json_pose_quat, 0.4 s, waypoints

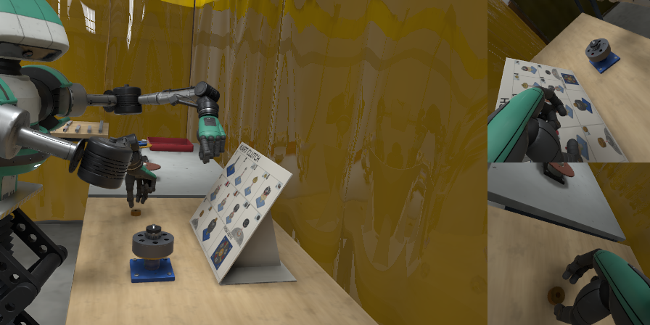R 315 241 905, -1 0 -100, 34 94 -1, 39, tips 15 20 125, 23 74 125, 6 74 126, -10 40 66, -21 39 60. L 518 142 1063, 0 0 -100, -19 98 0, 24, tips 16 -20 107, 16 -74 107, 6 -44 74, -10 -40 66, -21 -39 60. Base. Camera 532 -1151 1337, 8 98 -20, 99 -6 9
{"right": {"position": [0.315, 0.241, 0.905], "rotation": [0.004, -0.173, -0.985, 0.002], "gripper": 0.039, "thumb": [0.015, 0.020, 0.125], "index": [0.023, 0.074, 0.125], "middle": [0.006, 0.074, 0.126], "ring": [-0.010, 0.040, 0.066], "little": [-0.021, 0.039, 0.060]}, "left": {"position": [0.518, 0.142, 1.063], "rotation": [0.002, -0.094, 0.996, 0.000], "gripper": 0.024, "thumb": [0.016, -0.020, 0.107], "index": [0.016, -0.074, 0.107], "middle": [0.006, -0.044, 0.074], "ring": [-0.010, -0.040, 0.066], "little": [-0.021, -0.039, 0.060]}, "base": [0.000, 0.000, 0.000]}

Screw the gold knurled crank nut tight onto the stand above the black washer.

{"right": {"position": [0.317, 0.241, 0.881], "rotation": [0.000, -0.174, -0.985, -0.001], "index": [0.024, 0.074, 0.126]}, "left": {"gripper": 0.023, "ring": [-0.010, -0.040, 0.065]}}
